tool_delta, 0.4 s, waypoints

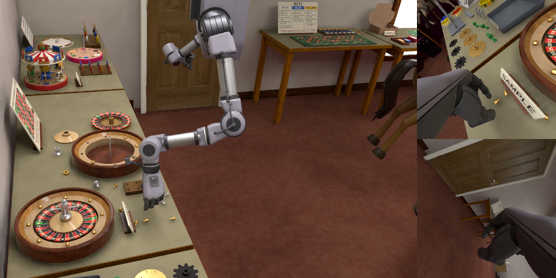R -32 889 2404, 66 74 13, 6 -22 97, 10, tips 15 29 124, 22 64 126, 5 44 74, -11 40 66, -27 38 59. L -149 994 1188, -12 95 27, -31 -30 90, 12, tips 15 -28 124, 22 -66 125, 5 -44 74, -11 -40 66, -27 -38 59. Base. Camera 1078, 4 50 86, 100 -9 0

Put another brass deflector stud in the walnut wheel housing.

R500500500500500500501t500500500i501500500m500500500r500500500l500500500 L500501512523537473499t500500500i500500500m500500500r500500500l500500500 B500500500
